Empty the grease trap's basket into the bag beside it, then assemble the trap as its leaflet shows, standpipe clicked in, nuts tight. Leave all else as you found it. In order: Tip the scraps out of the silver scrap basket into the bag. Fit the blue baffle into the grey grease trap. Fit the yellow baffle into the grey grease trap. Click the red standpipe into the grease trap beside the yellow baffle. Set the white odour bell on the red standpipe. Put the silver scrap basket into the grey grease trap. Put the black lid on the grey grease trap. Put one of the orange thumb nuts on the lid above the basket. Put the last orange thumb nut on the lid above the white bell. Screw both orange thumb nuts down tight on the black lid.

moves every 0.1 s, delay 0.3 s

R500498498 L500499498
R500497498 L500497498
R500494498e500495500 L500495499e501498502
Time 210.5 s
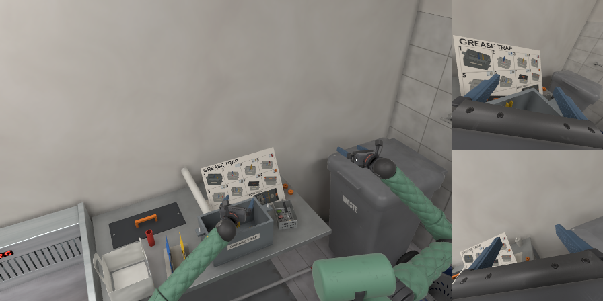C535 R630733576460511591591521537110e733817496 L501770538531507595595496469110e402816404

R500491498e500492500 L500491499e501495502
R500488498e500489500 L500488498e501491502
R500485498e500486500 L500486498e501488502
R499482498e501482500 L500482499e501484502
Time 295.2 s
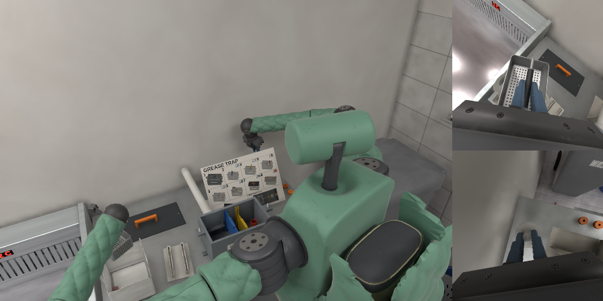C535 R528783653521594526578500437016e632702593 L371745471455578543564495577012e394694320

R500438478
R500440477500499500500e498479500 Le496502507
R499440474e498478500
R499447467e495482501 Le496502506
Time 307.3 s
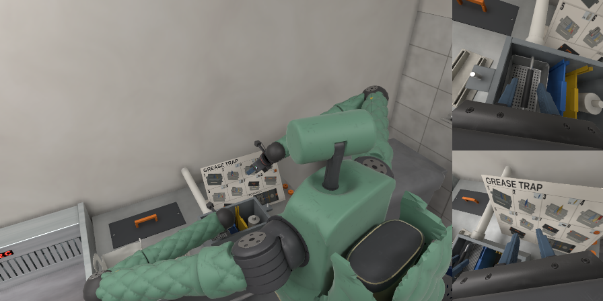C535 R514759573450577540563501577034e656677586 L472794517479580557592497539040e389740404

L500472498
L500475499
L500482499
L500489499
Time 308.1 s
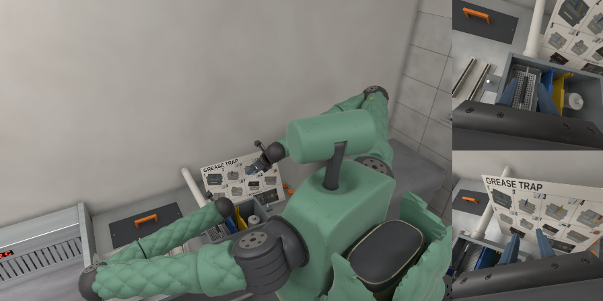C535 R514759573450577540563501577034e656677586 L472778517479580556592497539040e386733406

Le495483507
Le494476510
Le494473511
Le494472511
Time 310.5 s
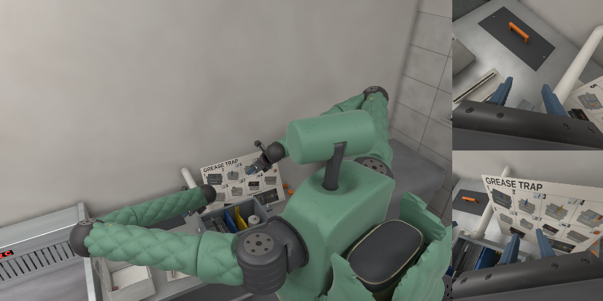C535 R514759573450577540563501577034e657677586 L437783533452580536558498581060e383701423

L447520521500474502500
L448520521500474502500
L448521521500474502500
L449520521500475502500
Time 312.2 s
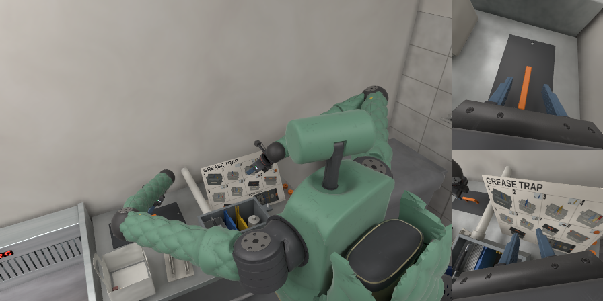C535 R514759573450577540563501577034e657677586 L378807561441577475461500592060e401720455

L500498499
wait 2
L498512497
L495525495
L494528494
L494523496
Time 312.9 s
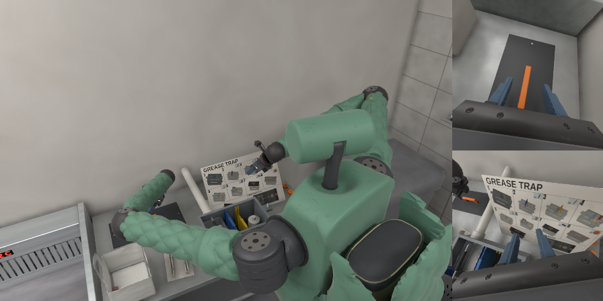C535 R514759573450577540563501577034e657677586 L378808561441577475461500592060e401720455

L494520496
L495518495
L497510497e510508511
hold
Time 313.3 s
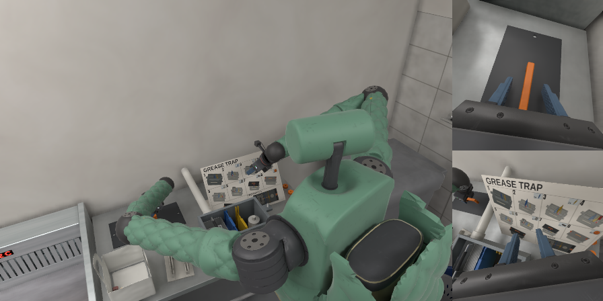C535 R514759573450577540563501577034e657677586 L375820560441577475461500592060e404726456

hold
hold
L500498498500500500460
L500498498500500500460
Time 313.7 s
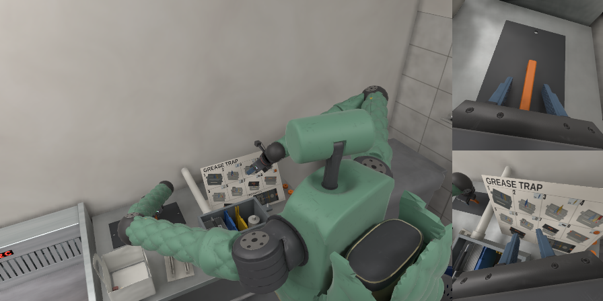C535 R514759573450577540563501577034e657677586 L374824559441577475461500592060e405728456

L500498498500500500460
L500498498500500500460
hold
L500499499
hold
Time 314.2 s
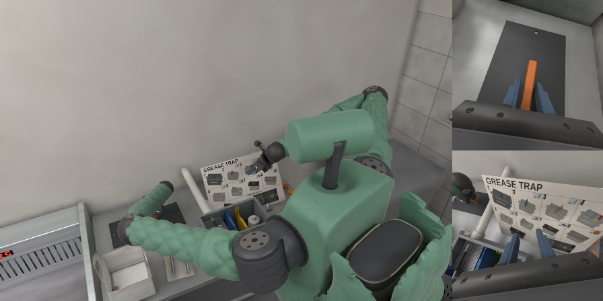C535 R514759573450577540563501577034e657677586 L374824559441577475461500592021e405728456

hold
hold
hold
R513499510500499499523 L502483499
R527498524e535502486 L505465498
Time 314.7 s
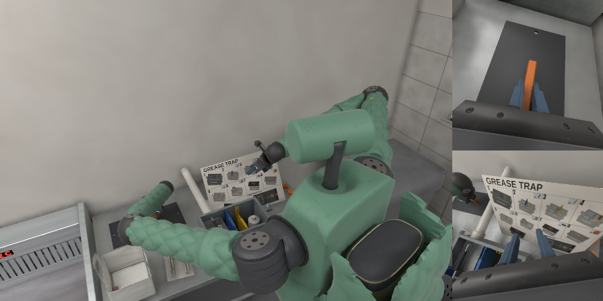C535 R514759573450577540563501577034e657677586 L374824559441577474461500592016e405728456

R540497533499498500500e550505477 L513449496
R546498537499497499500e557514473 L521441494
R549498540499498499500e554518470 L524436493
R548500541499498499500 L524439492
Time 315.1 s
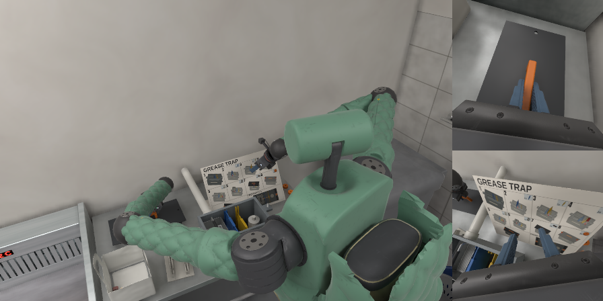C535 R522760581450577539562500578055e665678582 L375815559441577475461500592016e402725455

R547502542500498499500 L522442492
R545503541500497498500 L522440494e495473499
R544514538499497498500 L524440492e496471501
R540525534499497499500 L527441492e498458505
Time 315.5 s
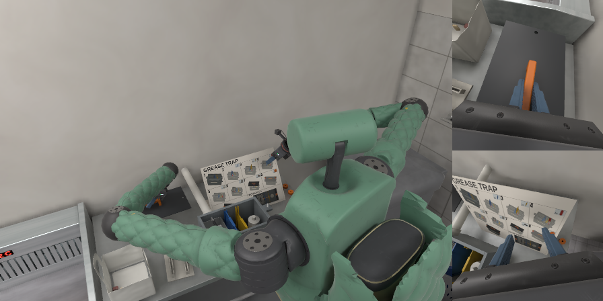C535 R544759598449578536559501581057e691685567 L386789555441577475461500592016e396713449

R532539526500497499500e503503497 L534446490e502439512
R524551518500497498500 L541450488e507426515
R514559509499498498500 L549462486e514429520
R506560503499498499500 L554475484499500499500e518441521
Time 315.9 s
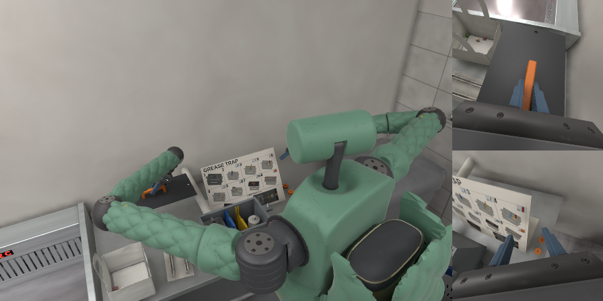C535 R562768614449580533556501583057e705690554 L396765552441577475461500592016e393698447

R502556500500498499500 L558487482e518460522
R501547499500498499500 L558498482e517482524
R501538498 L560506481e521484529
R501526497500499499500 L560511481e521491530
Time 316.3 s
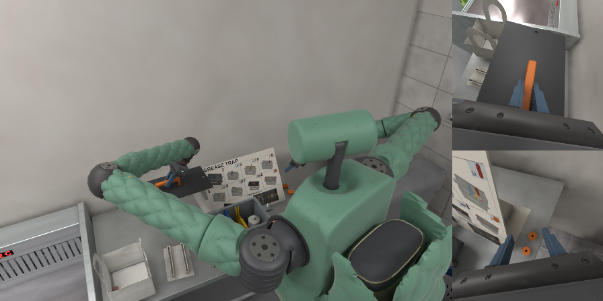C535 R568794618450581530552501585057e702691558 L418752546441577475461501592016e396668451

R501512498 L560511482e519503530
R501502498 L560513482e518513531
Re493503505 L561513482e526500536
L560513482e532494539
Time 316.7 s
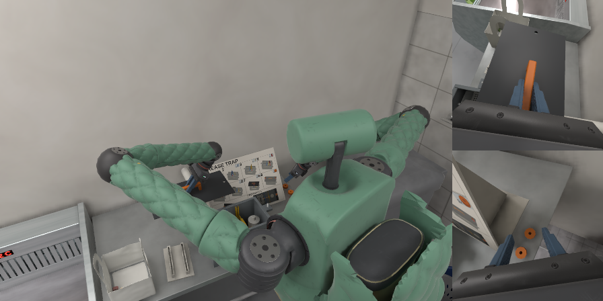C535 R568810618450582528550501586057e695692564 L443756537441577474461501592016e404660459

L559512482e531502537
L559514482
L550515485
L539517488
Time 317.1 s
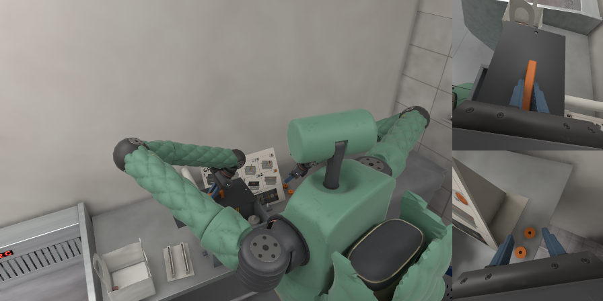C535 R568810618450582528550501586057e694693564 L469762529441577474461501592016e413659472

L524520491
L511520495
L502512498
L500503499
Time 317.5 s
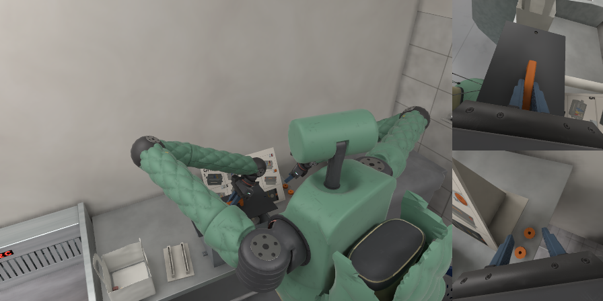C535 R568810618450582528550501586057e694693564 L489770523441577474461501592016e423665483

hold
hold
hold
hold
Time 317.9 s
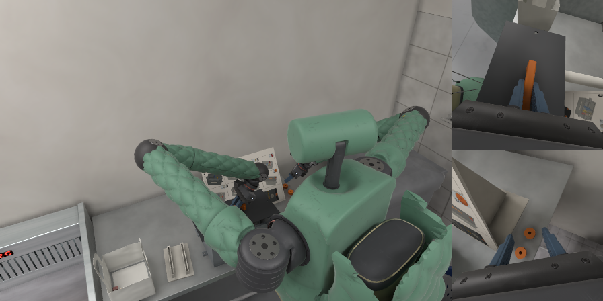C535 R568810618450582528550501586057e694693564 L490776523442577474461501592016e425670486

hold
L500498498
L500500498500500501500
L500502498
L500503498
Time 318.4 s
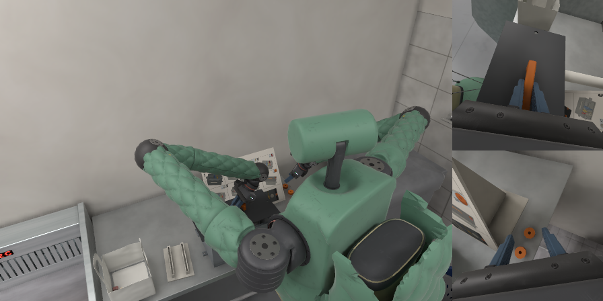C535 R568810618450582528550501586057e694693564 L490775523442577474461501592016e425670486

L500503498
L500503498
L500503498
L500503499500500501500
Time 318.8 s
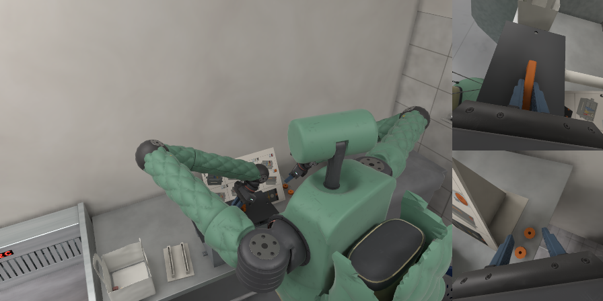C535 R568810618450582528550501586057e694693564 L490777523441577474461501592016e425671487

L500503499
L500503498
L500504498
L500503498
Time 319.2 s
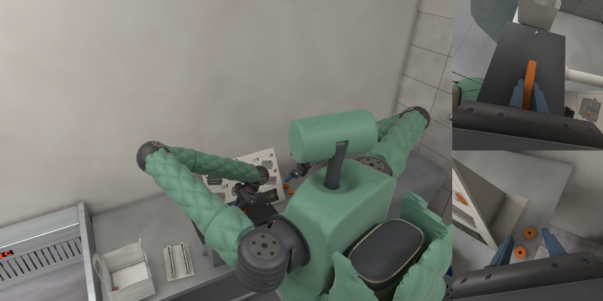C535 R568810618450582528550501586057e694693564 L490780523441576474461501592016e426673487

L500503498e505504505
L500503498e505503505
hold
hold
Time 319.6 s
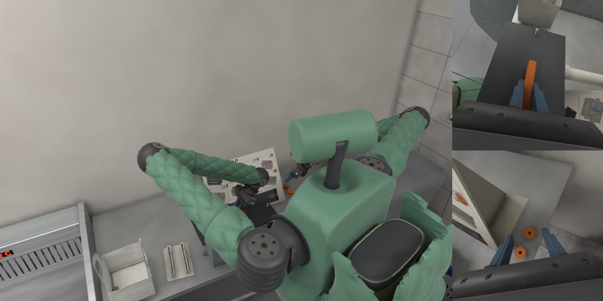C535 R568810618450582528550501586057e694693564 L490782523441576474461501592016e426675488

hold
L499499498499500500534
hold
hold
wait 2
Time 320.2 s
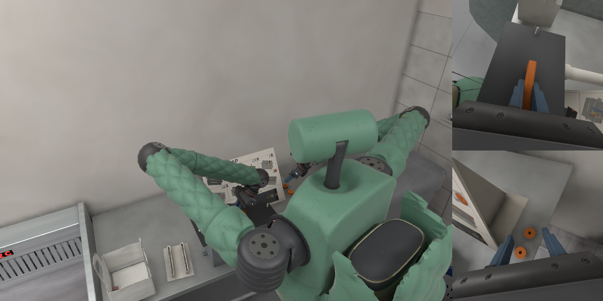C535 R568810618450582528550501586057e694693564 L490783523441577475461500592016e426675488

hold
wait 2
L498482497501501500500
L492468495501504500500
L474470486501511500500
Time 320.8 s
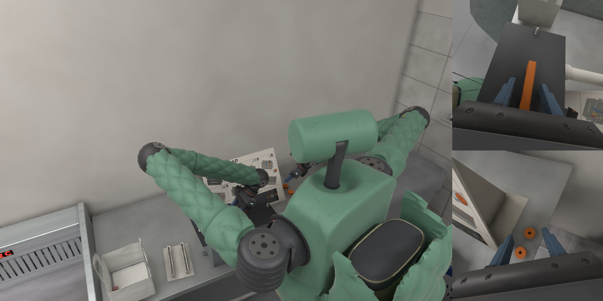C535 R568810618450582528550501586057e694693564 L490783522441576474461501592050e426675488

L457479476501519500500e473470465
L447483472500523500500e470468457
R498500498 L445485472500524501500e468470451
R497512501e486507510 L446487472500524501500e468473445
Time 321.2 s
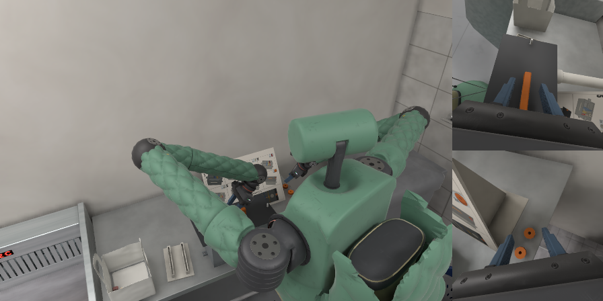C535 R568810618450582528550501586057e694693564 L485774520439577480468500595050e421667482

R495523503501500499500e480512514 L448487473500524500500e469474438
R495527502 L449487474500524500500e470476431
R495523501 L450487473500523500500e473479424
R497520501 L450488472500523500500e476483417
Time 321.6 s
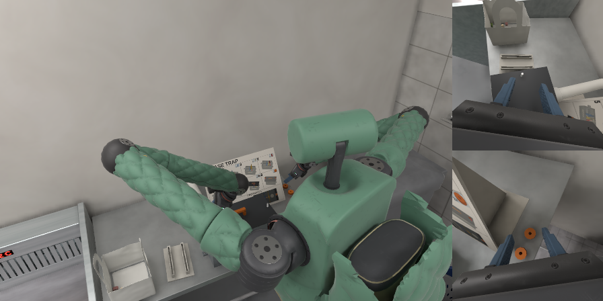C535 R568812619450582528550501586057e693694565 L461768509436576503504500600050e406652459

R497517500 L451488473500523501500e480487414
R498510499 L458491476500520501500e486493423
L466494480500516500500
L471495484500513500500e491511436
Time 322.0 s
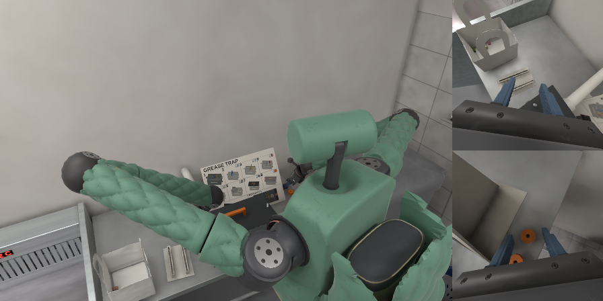C535 R566824620451582529550500586057e687699570 L438763499441577525539500592050e392642425

L471496484500513500500e491526430
L470498483500514500500e493535424
L469498482501514500500e498537424
L473498483501512500500e503532438
